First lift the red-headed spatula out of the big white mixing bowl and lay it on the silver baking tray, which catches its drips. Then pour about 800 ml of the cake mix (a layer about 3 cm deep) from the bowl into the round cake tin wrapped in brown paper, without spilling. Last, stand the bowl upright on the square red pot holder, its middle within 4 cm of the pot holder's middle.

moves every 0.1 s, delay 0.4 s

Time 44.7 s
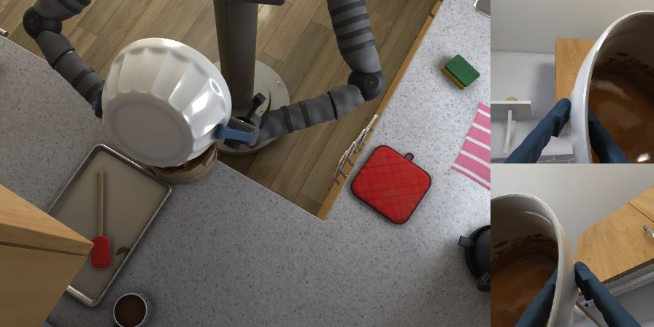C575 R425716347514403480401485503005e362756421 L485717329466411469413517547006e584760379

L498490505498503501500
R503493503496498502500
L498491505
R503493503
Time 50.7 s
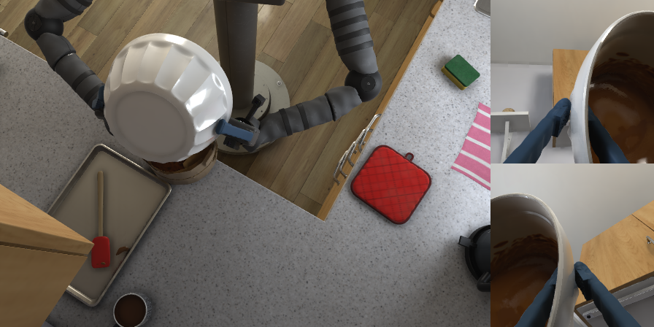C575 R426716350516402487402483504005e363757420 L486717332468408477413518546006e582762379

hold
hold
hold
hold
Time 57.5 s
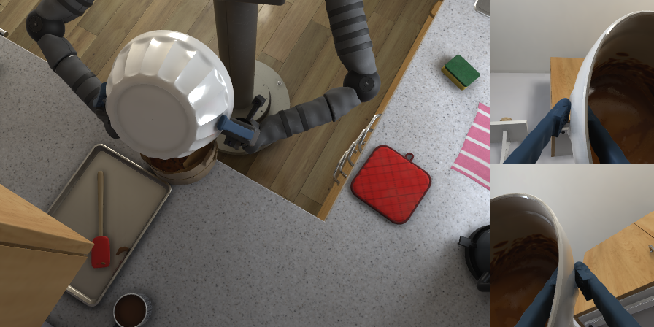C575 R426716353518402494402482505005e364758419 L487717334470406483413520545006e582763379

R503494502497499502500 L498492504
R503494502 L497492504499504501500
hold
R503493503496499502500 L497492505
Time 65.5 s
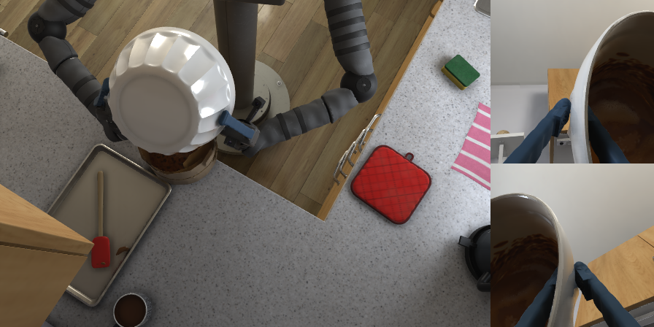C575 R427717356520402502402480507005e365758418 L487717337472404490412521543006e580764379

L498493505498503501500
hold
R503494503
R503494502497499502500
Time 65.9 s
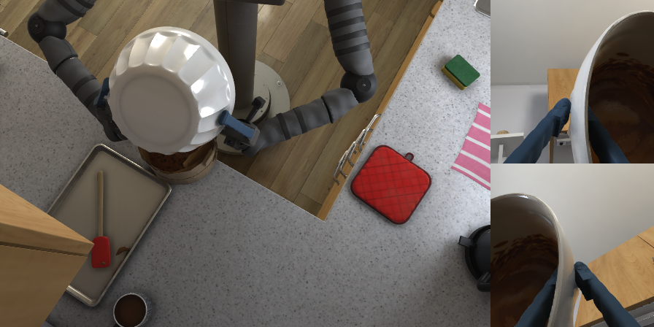C575 R427717356520402502402480507005e365758418 L487717338472404491412522543006e580764379

hold
R503494502
L498492504
hold
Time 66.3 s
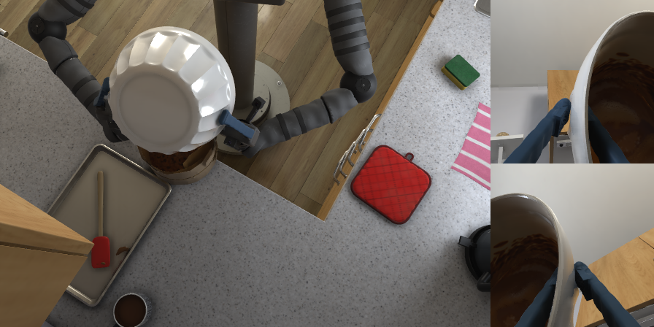C575 R427717356520402503402480507005e365758418 L488717338472404492412521543006e580764379

R503494502 L498492504499503500500
hold
L497493504
R503494502497499502500 L497493504
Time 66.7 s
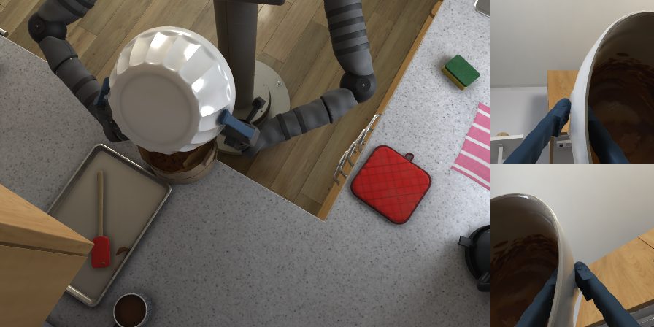C575 R427717356520402503402480507005e365758418 L488717338473404492412521543006e579764379

hold
hold
hold
hold
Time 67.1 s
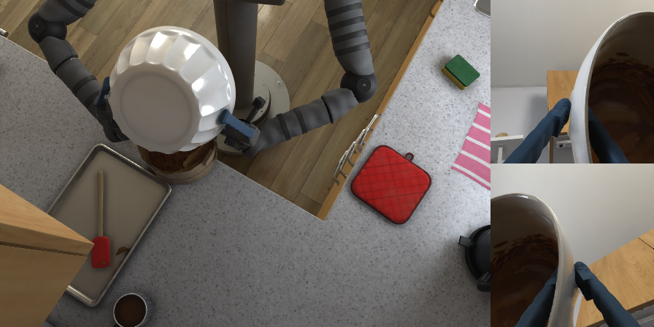C575 R427717356520402503402480507005e365758418 L488717338472404492412522543006e580764379

L498492504499504501500
R503494502
hold
R503494502497499502500 L497493504
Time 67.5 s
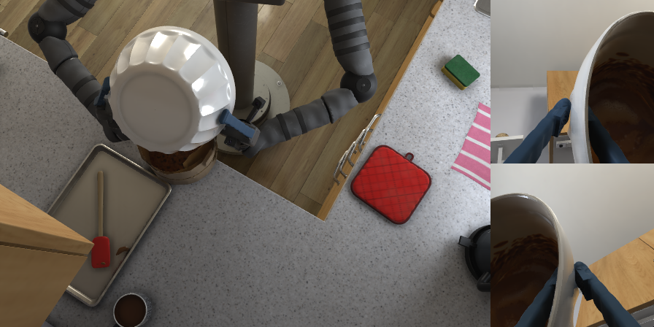C575 R427717356520402504402480507005e365758418 L488717338472404492412522542006e580764379

hold
hold
R503494502497498502500 L498493504499503500500
L498492505
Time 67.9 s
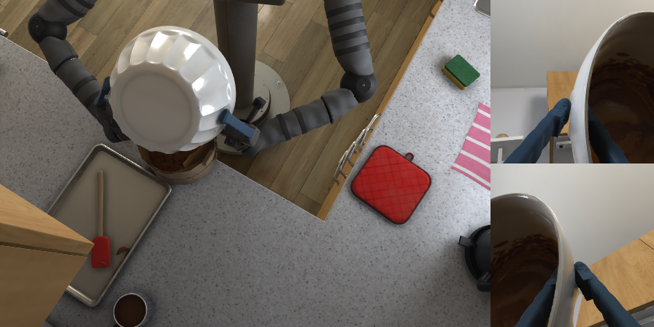C575 R428717356520402504402480507005e365758418 L488717338473404492412522543006e580764379

R503494503 L498492505
R503494503496499502500
L497493504499504501500
hold
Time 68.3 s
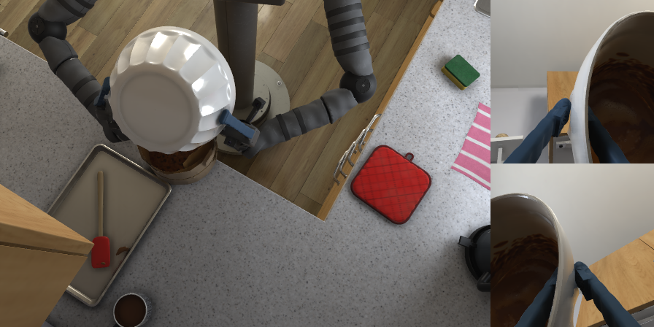C575 R427717356521402504402480507005e365758418 L488718338473404493412522543006e579764379

L498493504499503501500
R503494502
hold
hold
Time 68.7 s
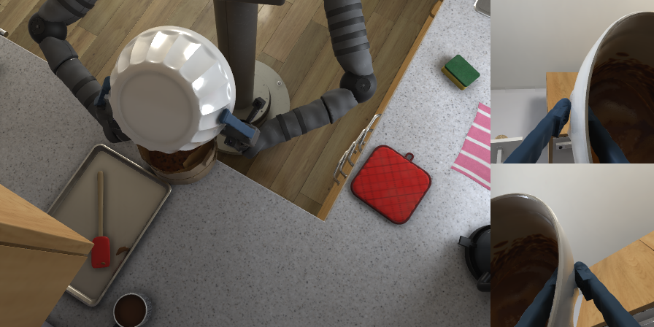C575 R428717357521402505402480507005e365758418 L488717338473404493412522542006e579764379

L498492505
hold
R503494502496499502500
L497493505498503501500
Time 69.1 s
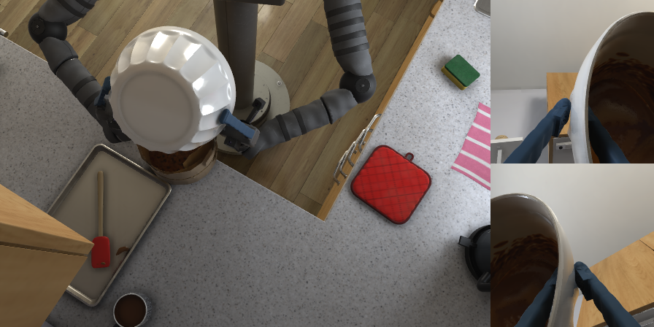C575 R428717357521402505402479507005e365758418 L488718338473404494412522542006e579764379

hold
R502494502
R503494503
hold
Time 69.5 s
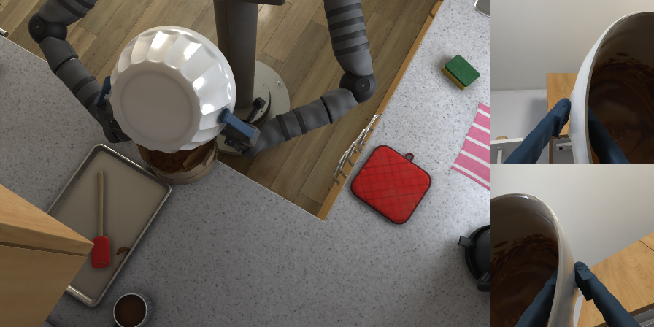C575 R428717357521402506402479507005e365758418 L488717339473404494412522542006e579764379

R503494502497499502500 L498493504
L498493505499503500500
R503494502
hold
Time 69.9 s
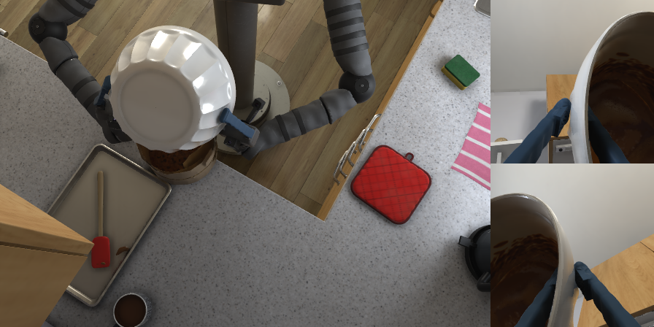C575 R428717357521403506403479508005e365758418 L488718339473404495412522542006e579764379

hold
R503495502
hold
R503495502497499502500
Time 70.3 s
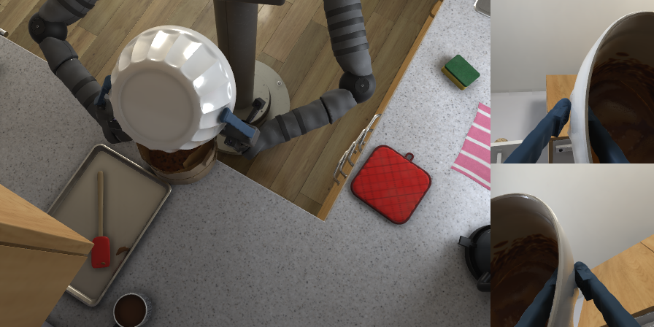C575 R428717357522403507403479508005e365758418 L488718339473404495412522542006e579764379

L498492504499503501500
hold
hold
R503494502497499502500 L498493504
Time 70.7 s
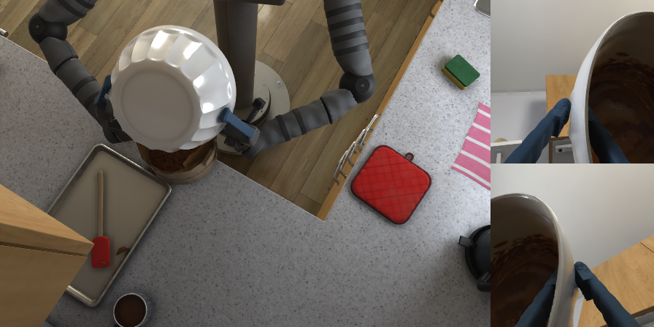C575 R428717358521403507403479508005e365759418 L488718339473404495412522542006e579764379

L498493504499503500500
L497493505
R502494503496499502500
hold
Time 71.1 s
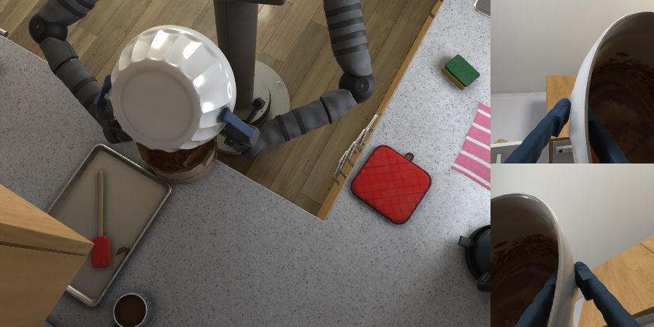C575 R428717358521403507403479508005e366759418 L488718339474404496412522542006e579764379

R503495502 L497493504499504501500
hold
L498493504
hold
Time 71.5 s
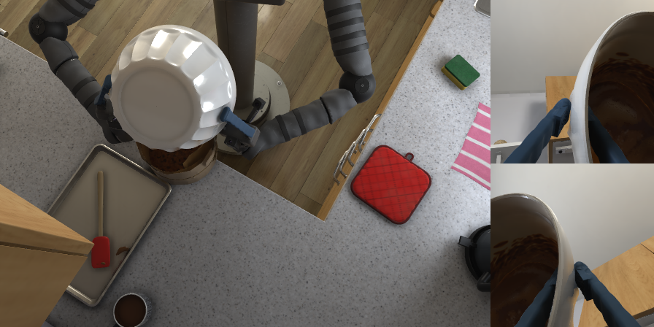C575 R428717358522403508403479508005e366759418 L488718340473404496412523541006e579764379

hold
L497493505499503500500
R503494502496499502500
R503494503
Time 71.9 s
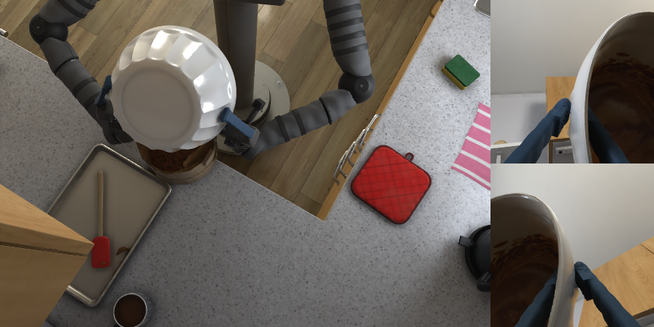C575 R428718358522403508403479508005e366759417 L488718340474404497412522542006e578765379

L498492505498504500500
hold
R503494502497499502500
hold
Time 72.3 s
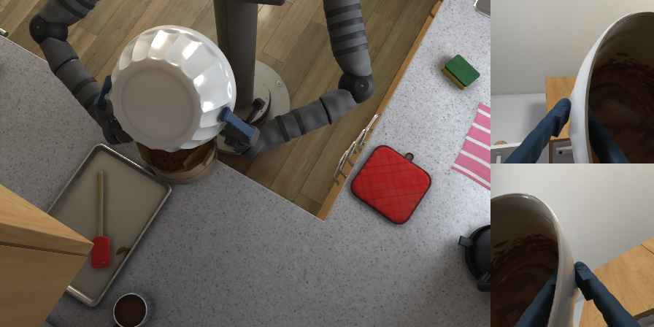C575 R428718358522403509403479508005e366759417 L488718340474404497412523541006e579765379

R503494503 L498493505499503501500
hold
R503495502497499502500
hold
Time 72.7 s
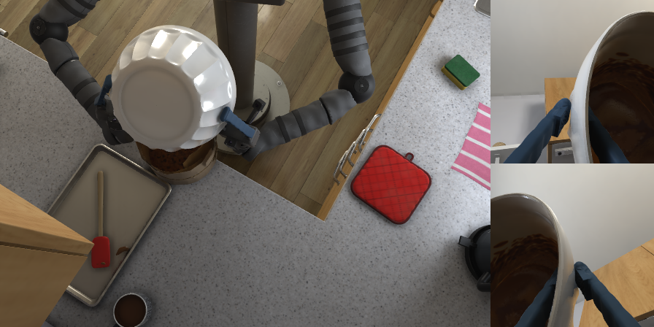C575 R428718358522403509403479508005e366759417 L488718340473404498412523541006e579764378

R503494503 L498493505
R503494503497499502500e501495496
Re501495496
hold
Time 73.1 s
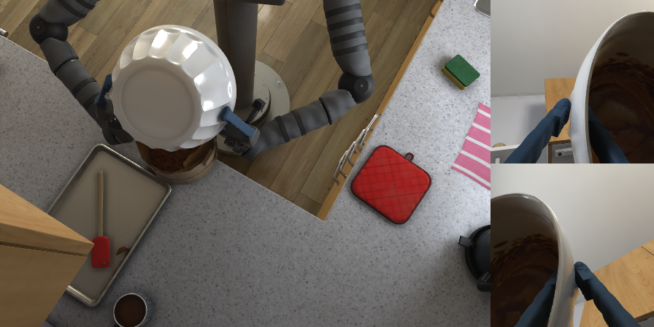C575 R428718358522403510403479508005e366759417 L488718340474403498412523541006e578765379

L497493504499503500500
hold
R503495502496499502500
L498493504499503501500
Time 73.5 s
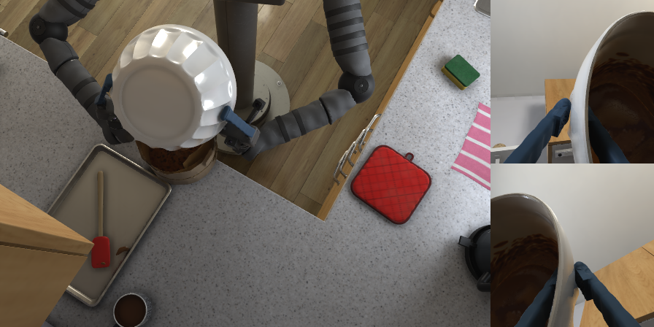C575 R428718359522403510403478508005e366759417 L488718340474403498412523541006e578765379

Le497496497
R503494502
L497493505499504500500
hold
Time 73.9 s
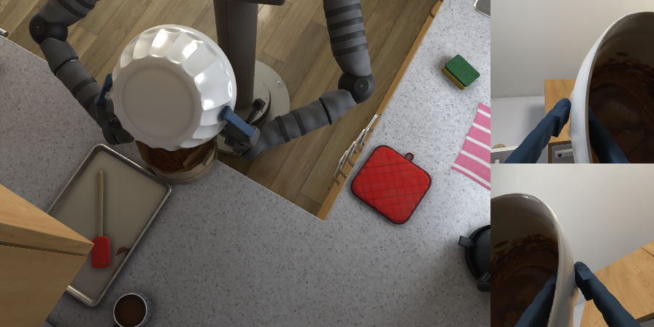C575 R428718359522403510403478509005e366759417 L488718341474403499412523541006e578765379

hold
R503495502497499502500
hold
hold
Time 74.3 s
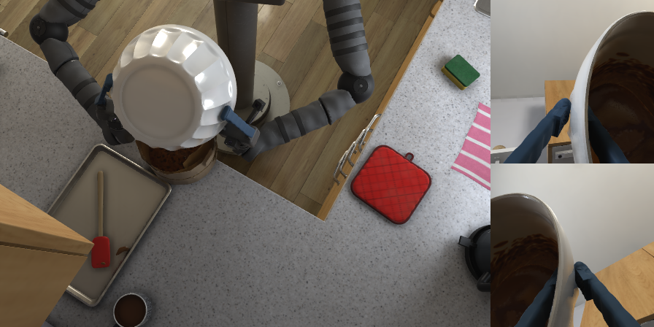C575 R428718359523403511403478509005e366759417 L488718341475403499412523541006e578764378

hold
hold
hold
hold
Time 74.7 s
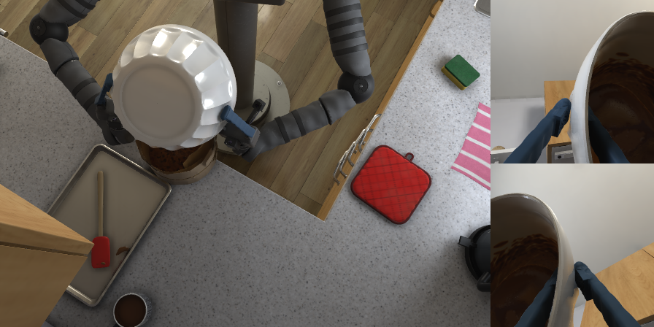C575 R428718359523403511403478509005e366759417 L488718341474403500412523541006e578764378

hold
hold
R503494502 L498493504499503501500
hold
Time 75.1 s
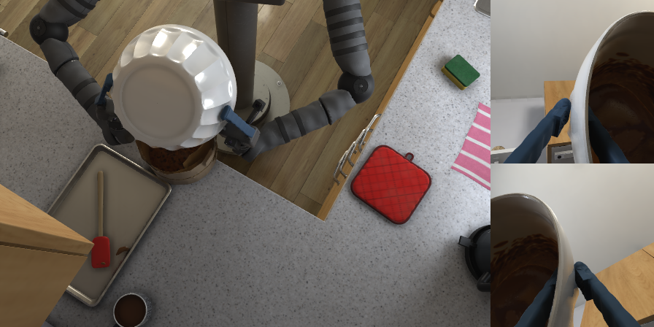C575 R428718359523403511403478509005e366759417 L488718341474403500412523541006e578764378

L498493505
R502495502497499502500
hold
hold
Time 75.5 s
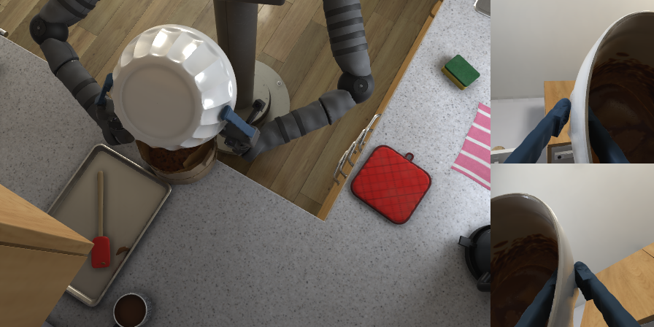C575 R428718359523403512403478509005e366759417 L488718341475403500412523541006e578764378

R503495502497499502500
L498493504499503500500
hold
hold
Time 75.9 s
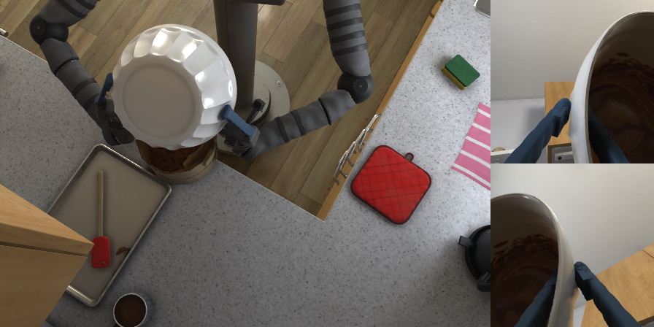C575 R428718359523403512403478509005e366759417 L488718341475403500412523541006e578764378

L497493504
R503494502497499503500
L497493505499503501500
R503495503
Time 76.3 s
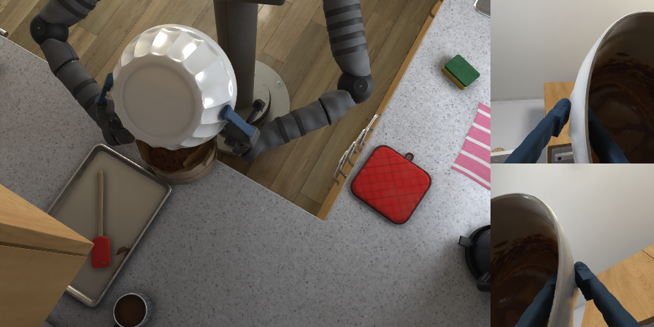C575 R428718360523403512403478509005e366759417 L489718341475403501412523541006e578764378

R503495503497499502500 L498493504499504500500
R503495502497499502500 L498493504499504500500
hold
hold
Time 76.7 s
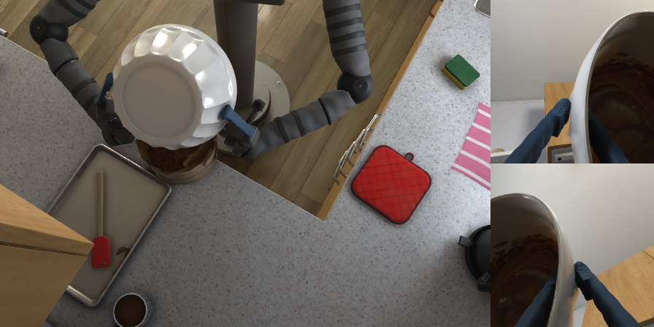C575 R428718360523404513403478509005e366759417 L489718341475403501411523540006e578764378

R502495502 L497493504499503500500
R503495502497499502500
hold
R503495502 L498494504
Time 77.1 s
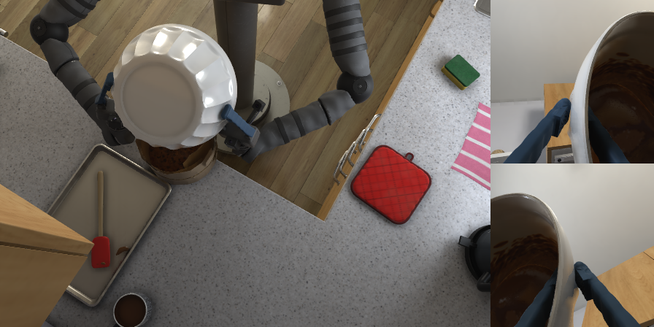C575 R429718360523404513403478509005e366759417 L489718342475403502412523540006e577765378

hold
hold
R503494502497499502500 L497493504499503500500
hold
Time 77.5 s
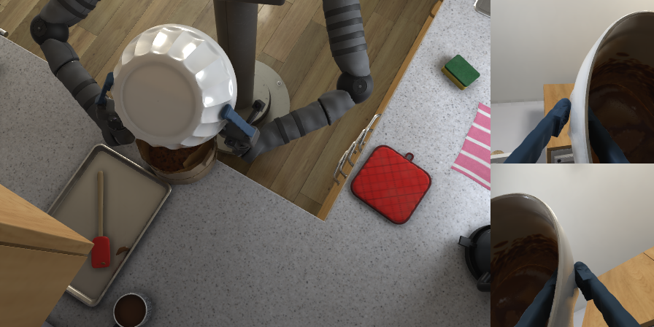C575 R429718360523404514403478509005e366759417 L489718342475403502412524540006e577765378

L498493504
R503495502
R503495502497499502500 L498493505499503501500
hold
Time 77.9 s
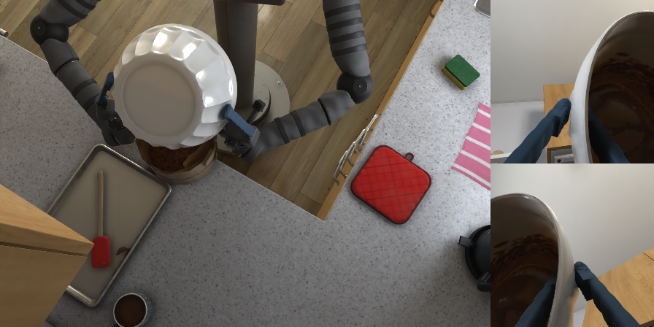C575 R429718360523404514403478509005e366759417 L489718342475403503412524540006e577765378

hold
R503495502497499503500
L498494504
L497494504499503500500
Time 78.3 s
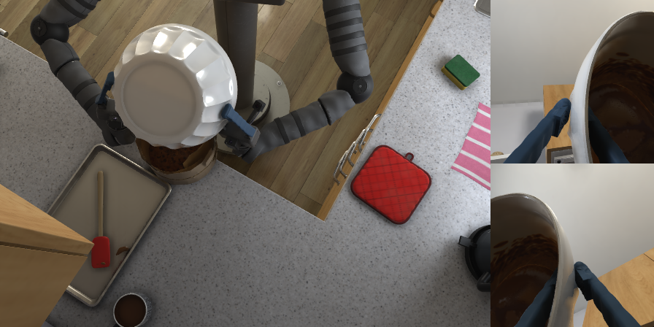C575 R429718360523404515403478509005e366759417 L489718342475403503411524540006e577765378

hold
L497493504
R503494502497499502500
L498493505499503500500
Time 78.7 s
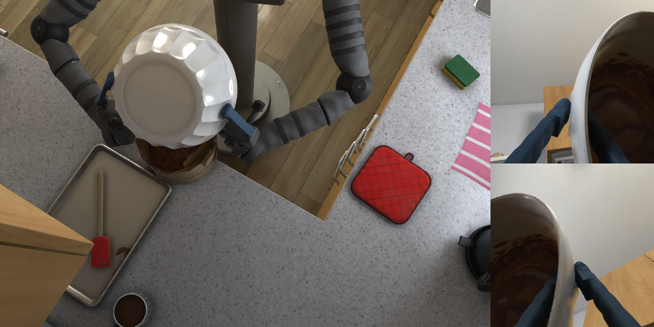C575 R429718361524404515403478510005e367759417 L489718342476403504411523540006e577765378

hold
R503495502
R503495502497499502500 L498493504499504500500
hold
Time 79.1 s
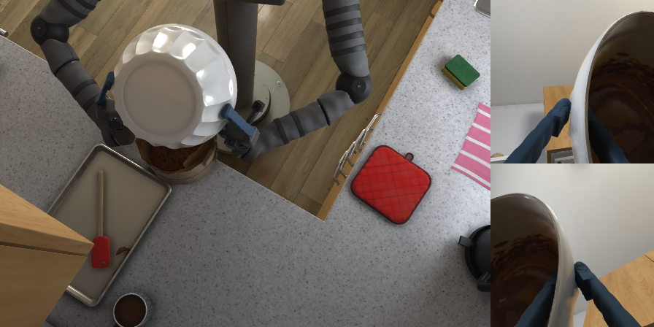C575 R429718361524404515403477510005e367759417 L489719342476403504411524540006e577765378

L498493504
L497493505
R502495503
R503495503497499502500
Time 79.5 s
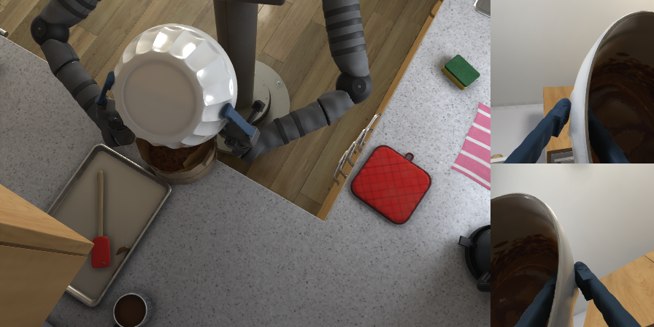C575 R429718361524404516403477510005e367759417 L489719343476403504411524540006e577765378

L498494504499503500500
L498494504
R503494502497499503500 L498494504499503500500
hold
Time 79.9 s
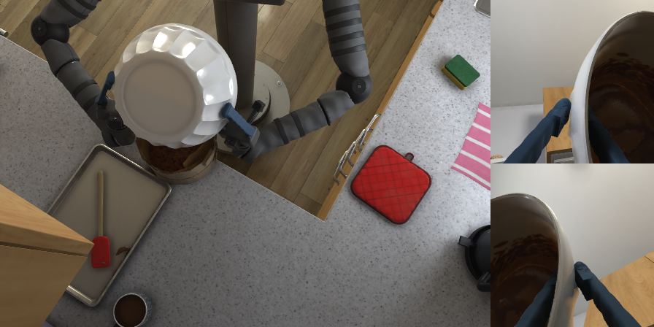C575 R429718361524404516403478510005e367759416 L489719343476403505411524540006e577765378

hold
R503495502497499502500
L498493504499503500500
hold
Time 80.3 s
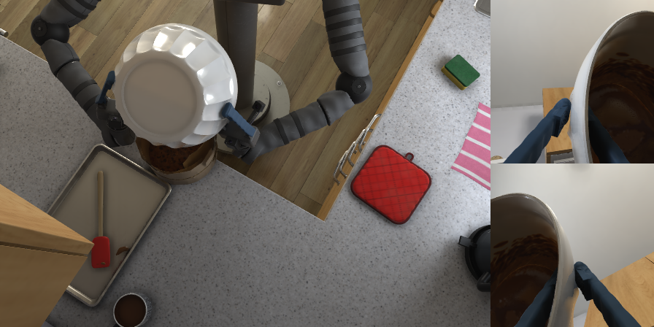C575 R429719361524404517403477510005e367759417 L489719343476403505411524539006e577765378

hold
hold
R503495502497499502500 L497494504
hold
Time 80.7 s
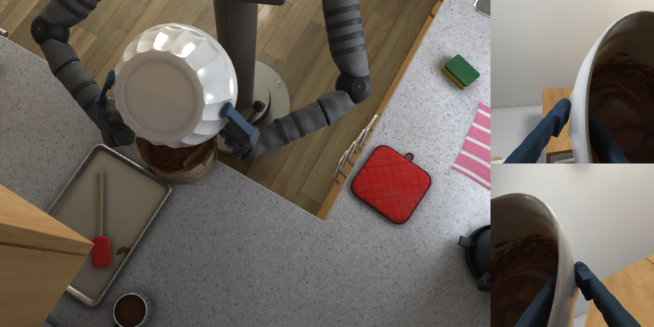C575 R429719361524405517403477510005e367759416 L489719343476403506411524539006e577765378

L498494505499503500500
R503495502
hold
R503495502497499502500 L497494504499504500500
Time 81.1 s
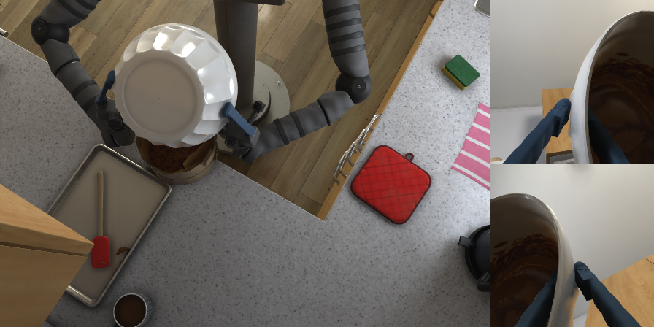C575 R429719362524405518403477510005e367759416 L489719343476403506411524539006e577765378

hold
L497493504
hold
L498493505499503500500
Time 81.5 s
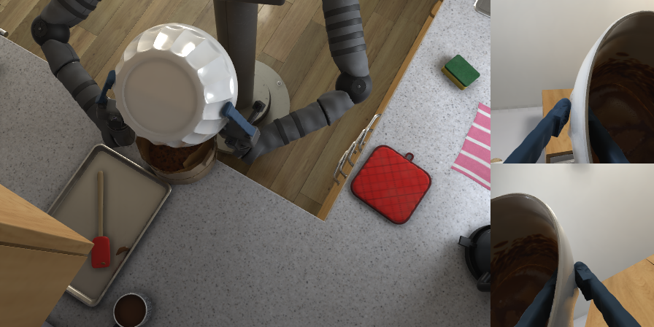C575 R429719362524405518403477510005e367759416 L489719343476403506411525539006e577765378

R503495502
hold
hold
hold
